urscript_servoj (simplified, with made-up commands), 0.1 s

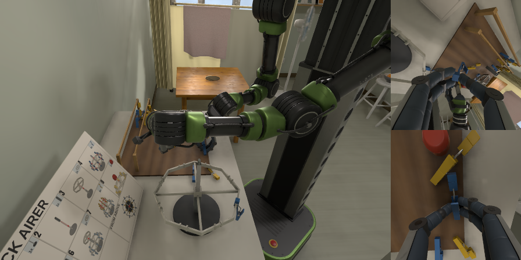R joints -7 -22 123 -27 -72 -137, 376 -233 27, -1 0 -100, -82 57 1, 7, tips 0 -12 145, 12 12 147, -12 12 147. L joints -25 48 49 63 -85 114, 611 -197 194, -25 -36 -90, -7 -92 39, 4, tips 0 12 145, 12 -10 146, -12 -7 146. Torso joints 640. Base. Camera 899 302 662, -53 -61 -58, -77 64 3
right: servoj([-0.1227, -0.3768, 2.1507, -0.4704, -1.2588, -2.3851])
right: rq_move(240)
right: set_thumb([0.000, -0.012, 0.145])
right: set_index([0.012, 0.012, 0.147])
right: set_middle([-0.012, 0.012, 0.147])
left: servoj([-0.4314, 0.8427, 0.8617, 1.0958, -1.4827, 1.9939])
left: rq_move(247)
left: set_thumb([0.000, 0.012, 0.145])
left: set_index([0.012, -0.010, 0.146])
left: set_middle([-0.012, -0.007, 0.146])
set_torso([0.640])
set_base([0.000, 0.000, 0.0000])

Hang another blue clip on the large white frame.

right: servoj([-0.1229, -0.3763, 2.1632, -0.4687, -1.2700, -2.3908])
right: rq_move(255)
right: set_thumb([0.000, -0.004, 0.141])
right: set_index([0.012, 0.006, 0.144])
right: set_middle([-0.012, 0.005, 0.144])
left: servoj([-0.4383, 0.8234, 0.9090, 1.0585, -1.4919, 2.0152])
left: rq_move(255)
left: set_thumb([0.000, 0.005, 0.142])
left: set_index([0.012, -0.002, 0.143])
left: set_middle([-0.012, -0.005, 0.146])
set_base([0.000, 0.000, 0.0004])
